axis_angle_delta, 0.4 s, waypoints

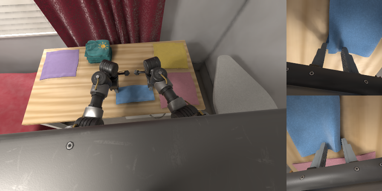R 497 -88 879, -5 0 -100, 100 0 -5, 34. L 498 132 880, -6 0 -100, -100 -1 6, 34. Base. Camera 109 -5 1616, 40 -4 -91, -9 -100 0

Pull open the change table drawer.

right position: 1.4 0.1 0.1; rotation: 0.04 -1.00 0.00 3.3; gripper: 5.2
left position: 1.3 -0.1 0.0; rotation: 0.08 -1.00 0.01 3.0; gripper: 5.2
base: 0.0 0.0 0.0
